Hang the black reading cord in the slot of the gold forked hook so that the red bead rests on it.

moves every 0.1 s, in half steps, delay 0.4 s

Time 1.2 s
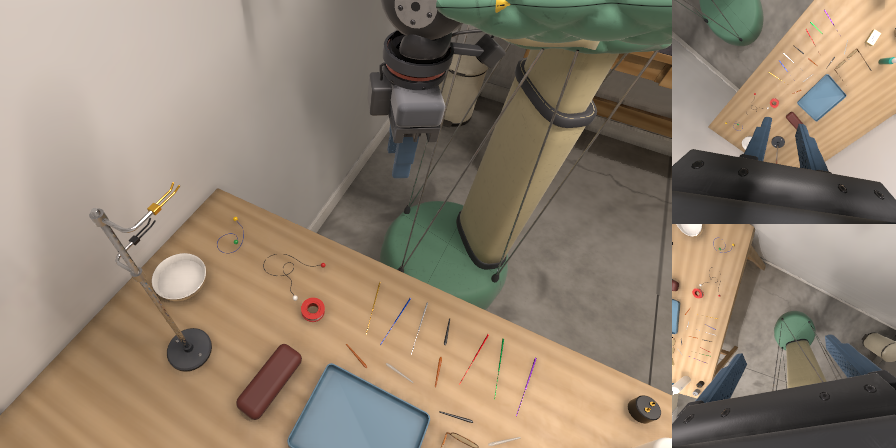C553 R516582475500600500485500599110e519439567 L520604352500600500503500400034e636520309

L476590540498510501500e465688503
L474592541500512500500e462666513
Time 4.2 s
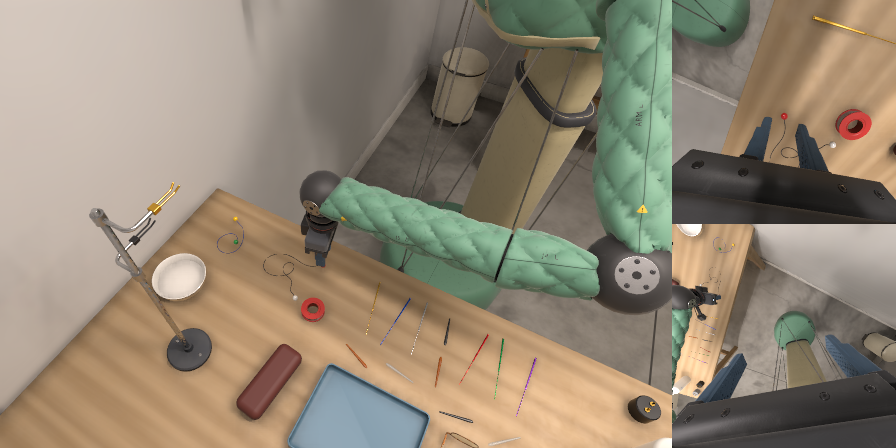C553 R516582476500600500485500599110e520439567 L496708385500600500472500404034e608629330

hold
L501502502
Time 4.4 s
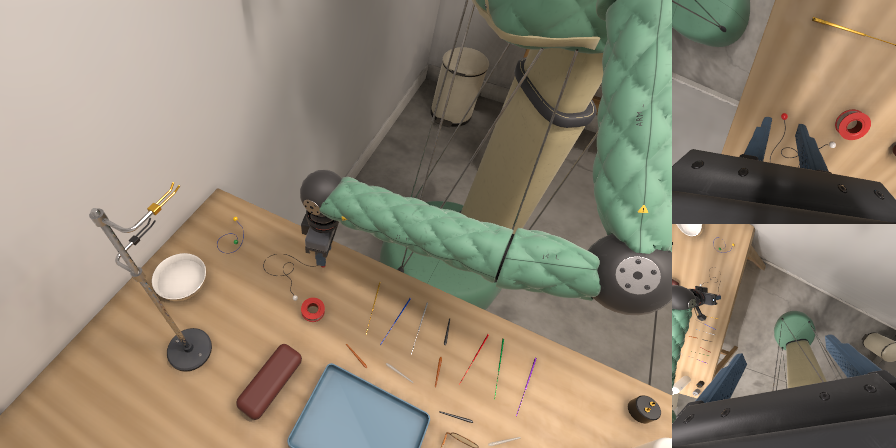C553 R516582476500600500485500599110e520439567 L497708385500600500472500404034e608629330

L499510503
L498522501
L498534501
L499536503
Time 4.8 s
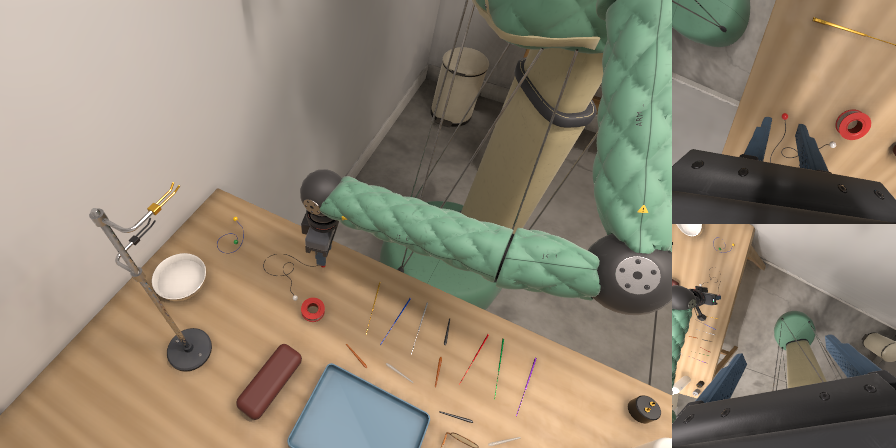C553 R516582476500600500485500599110e520439567 L497708385500600500472500404034e608629330

L499530503
L500522500
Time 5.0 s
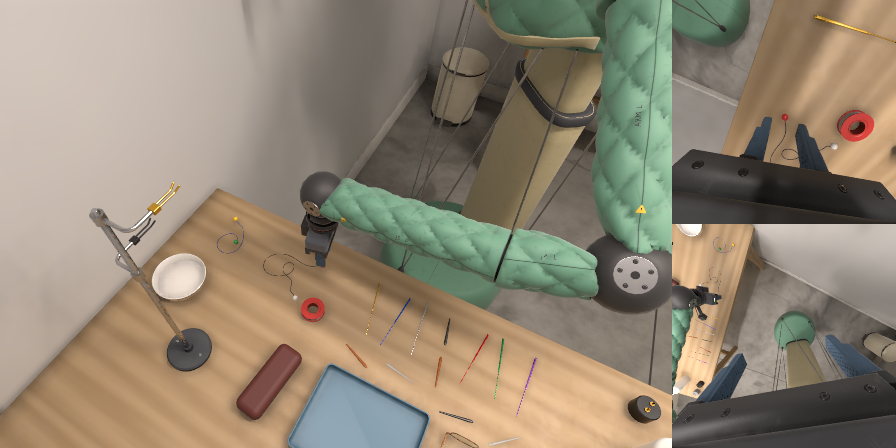C553 R516582476500600500485500599110e520439567 L496711385500600500472500404034e607630331

L501514502
L502504504
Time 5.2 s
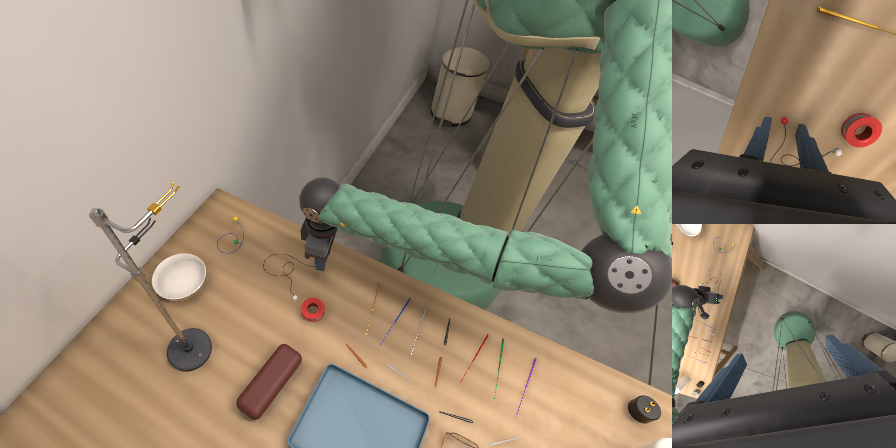C553 R516582476500600500485500599110e520439567 L496715386500600500472500404034e607632332

hold
hold
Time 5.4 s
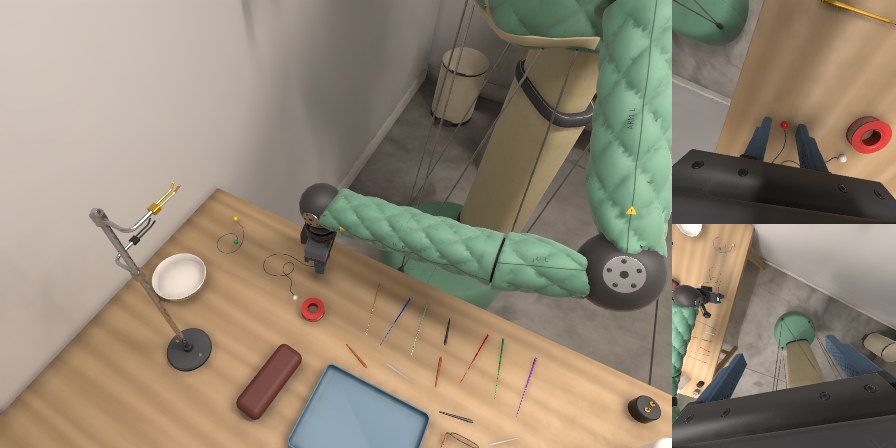C553 R516582476500600500485500599110e520439567 L496718385500600500472500404034e607633333

L501498502500500500465
hold
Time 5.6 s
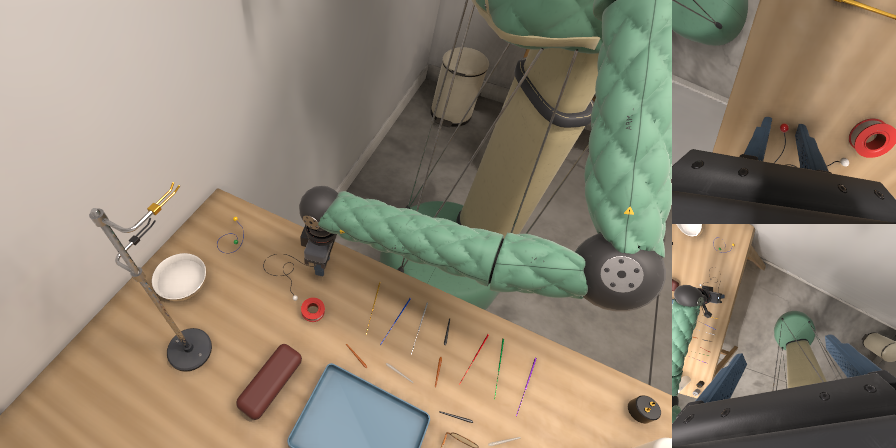C553 R516582476500600500485500599110e520439567 L496719385500600500472500404034e607634334

hold
hold
hold
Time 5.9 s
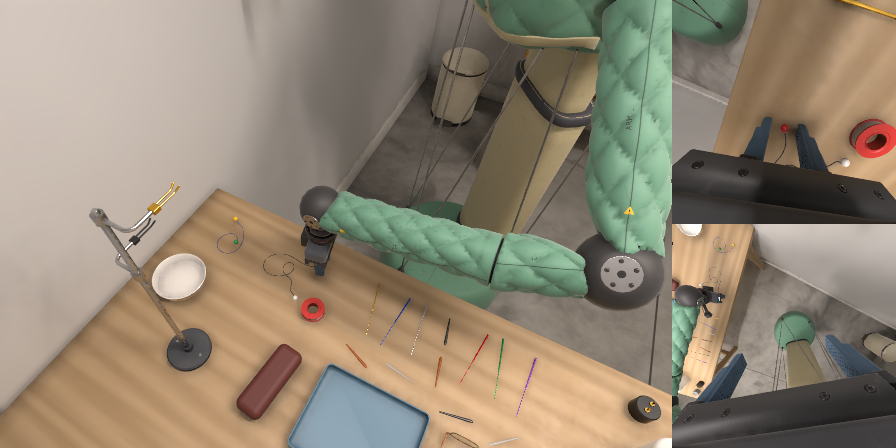C553 R516582476500600500485500599110e520439567 L496719385500600500472500404034e607634334

hold
hold
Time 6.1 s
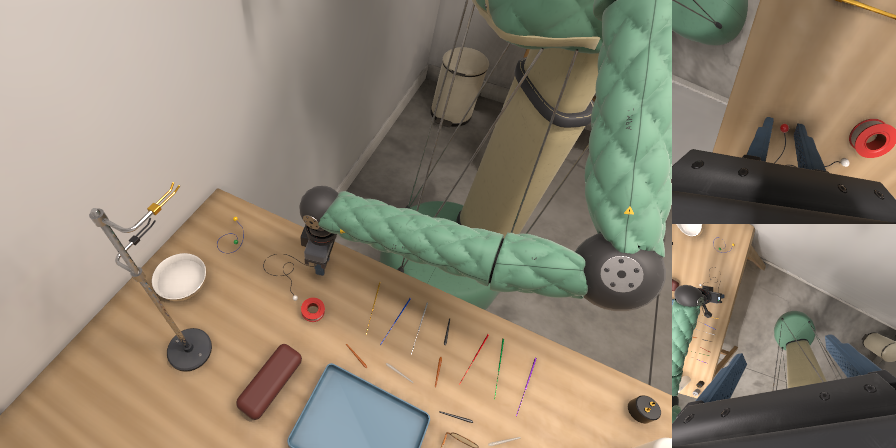C553 R516582476500600500485500599110e520439567 L496719385500600500472500404011e607634334

hold
L504490503500506500500
L503480501500512500500
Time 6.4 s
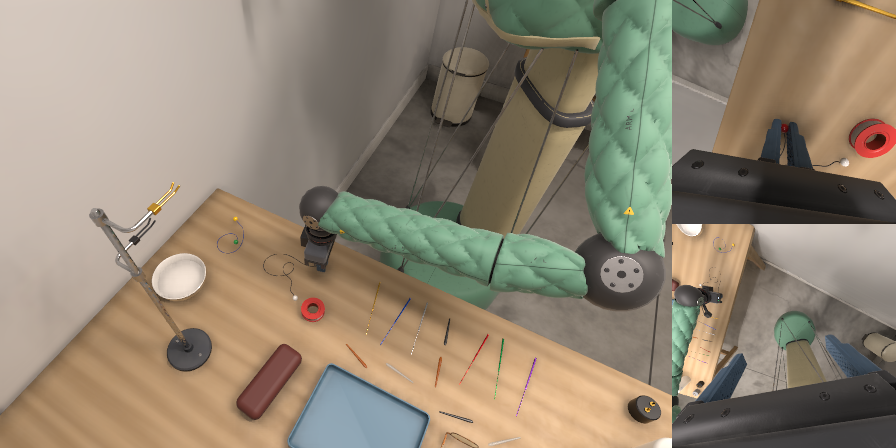C553 R516582476500600500485500599110e520439567 L496719385500600500472500404010e607634334

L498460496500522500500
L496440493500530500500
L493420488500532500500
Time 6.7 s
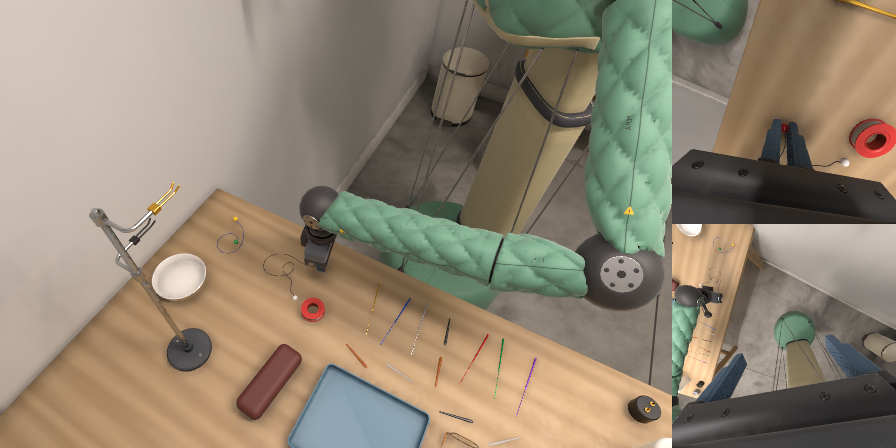C553 R516582476500600500485500599110e520439567 L496719386500600500471500404010e607633333

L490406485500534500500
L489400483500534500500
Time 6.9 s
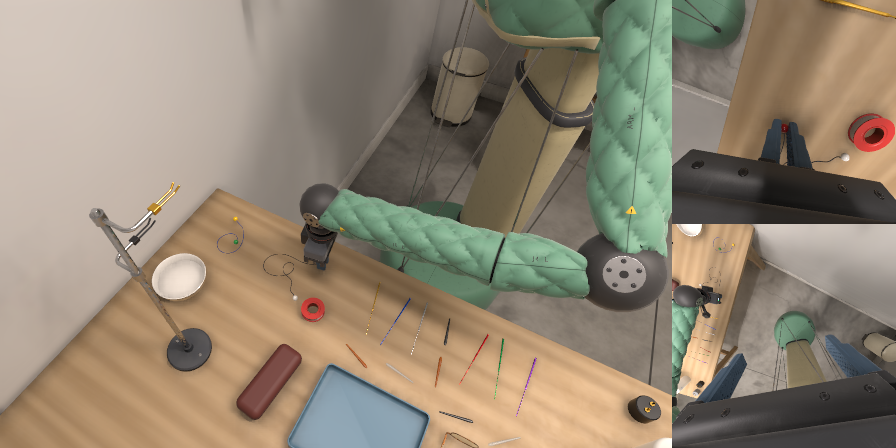C553 R516582476500600500485500599110e520439567 L496716385500600500466500406010e607632333

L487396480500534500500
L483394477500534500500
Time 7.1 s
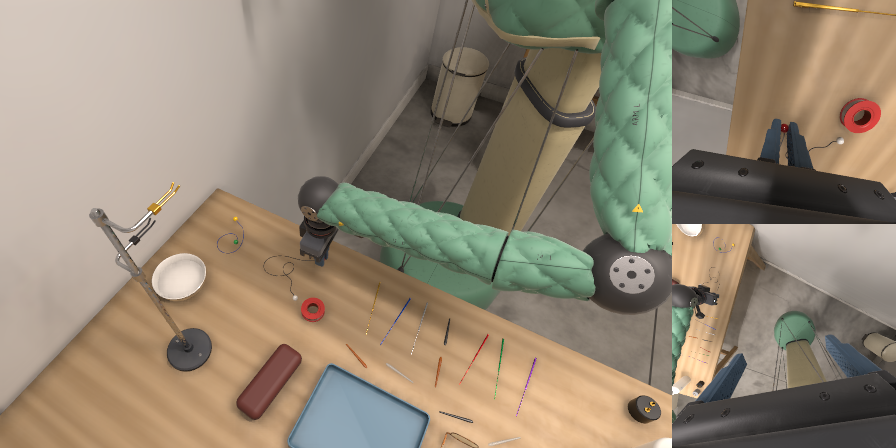C553 R516582475500600500485500599110e520439567 L495707384500600500452500412011e605626328

L482398475499534498500
L481398476499534498500
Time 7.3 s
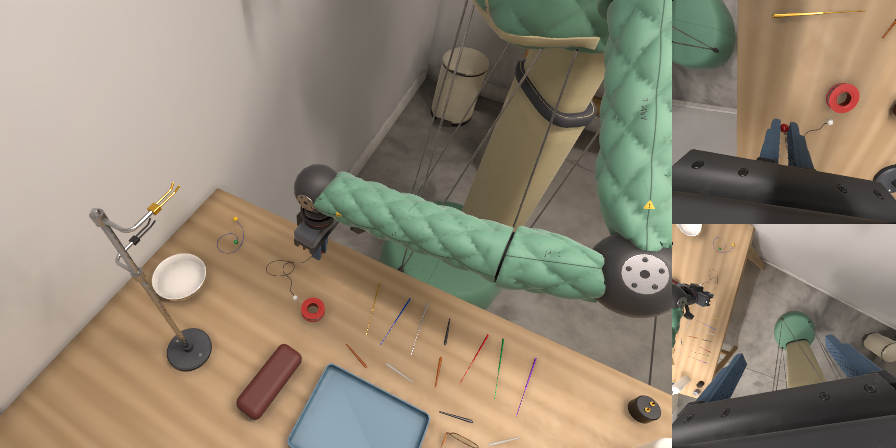C553 R516582475500600500485500599110e520439567 L493696382500600500441500419010e604620325

L478398475500534500500
L477396474500534500500
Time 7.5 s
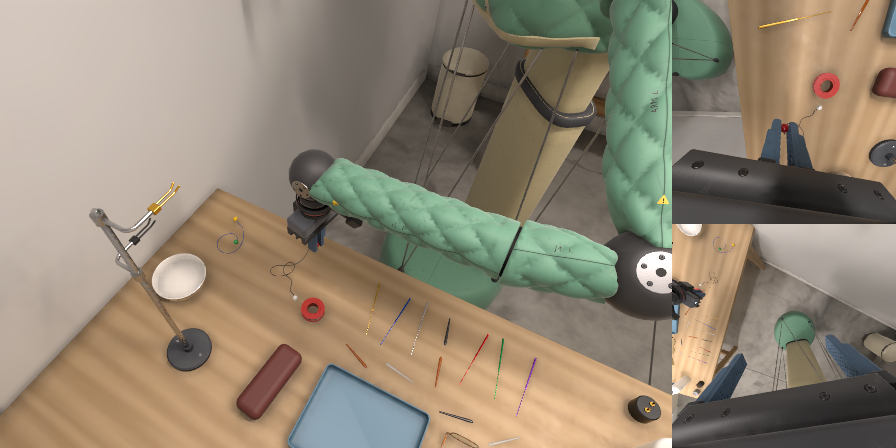C553 R516582475500600500485500599110e520439567 L491685379499600500430500428010e603614321

L477398474500532500500
L474394473500534500500
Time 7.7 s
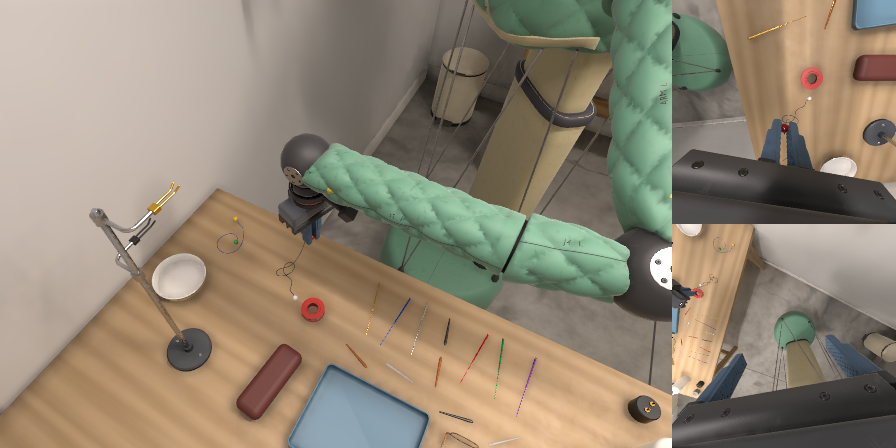C553 R516582475500600500485500599110e520439567 L489674376500600500422500438010e601609319

L473396474500534500500
L471394475500534500500
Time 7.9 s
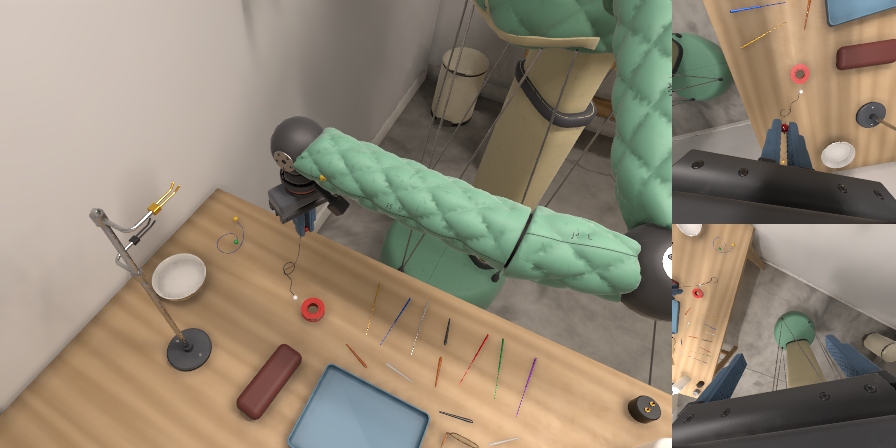C553 R516582475500600500485500599110e520439567 L486663373500600500414500449010e599604317

L469394476500534500500
L468396478500534500500
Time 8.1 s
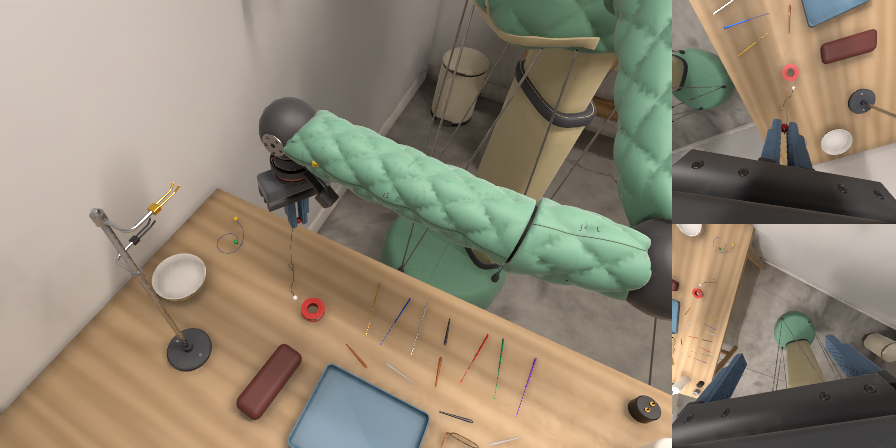C553 R516582475500600500485500599110e520439567 L483651370500600500408500460010e597599315

L467398481500534500500
L467400484500534500500
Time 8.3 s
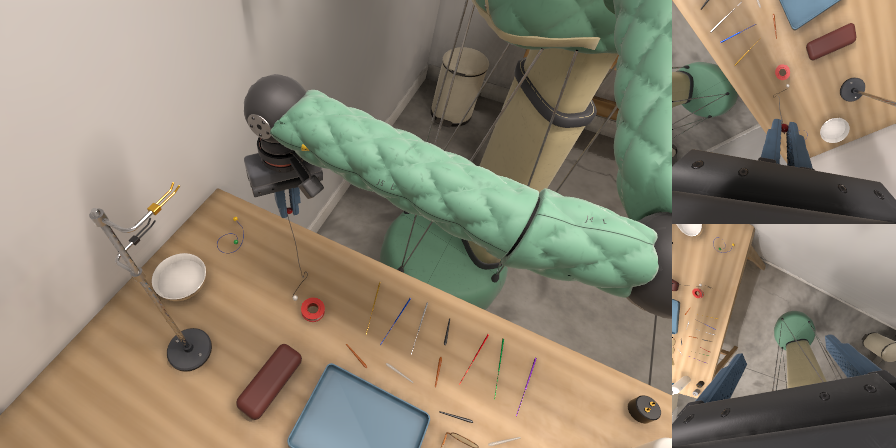C553 R516582475500600500485500599110e520439567 L481643367500600500405500470010e596597314

L465402485498534501500
L463416486498532501500e447466503
